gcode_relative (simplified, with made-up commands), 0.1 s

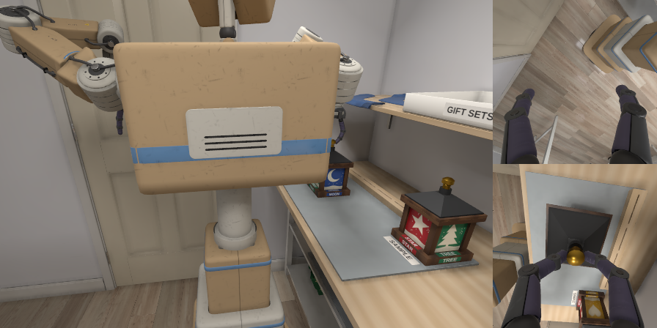R 379 -461 244, 0 0 -100, 8 -100 0, 22, tips 0 -19 146, 0 20 146. L 274 332 338, -1 0 -100, -72 -70 1, 126, tips 0 75 146, 0 -74 147. Base. Camera -604 41 543, 93 -12 -36, -13 -99 -1

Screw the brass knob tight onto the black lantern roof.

T1 G91 G1 X0.0 Y0.0 Z0.0 A0.1 B0.0 C-11.8 S7.3
